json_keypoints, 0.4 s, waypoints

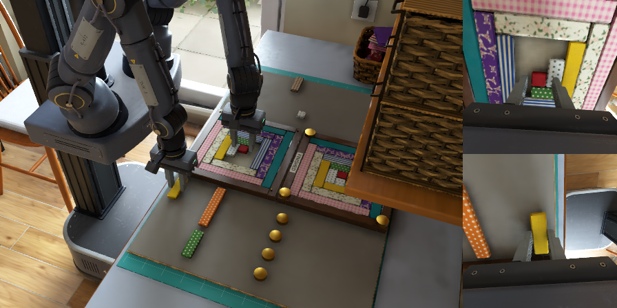R 335 -221 774, 0 0 -100, -100 1 0, 25. L 447 -28 785, 0 0 -100, -100 0 0, 41. Camera 785 -949 1716, -27 66 -70, 93 37 -1
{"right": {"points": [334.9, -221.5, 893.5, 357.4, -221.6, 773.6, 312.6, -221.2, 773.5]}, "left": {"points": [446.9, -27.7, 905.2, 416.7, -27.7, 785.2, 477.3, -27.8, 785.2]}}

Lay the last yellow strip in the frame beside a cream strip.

{"right": {"points": [336.1, -220.2, 899.4, 345.9, -219.6, 779.3, 325.9, -220.5, 779.4]}, "left": {"points": [450.9, -22.3, 910.1, 420.5, -22.1, 790.2, 481.0, -22.3, 790.1]}}
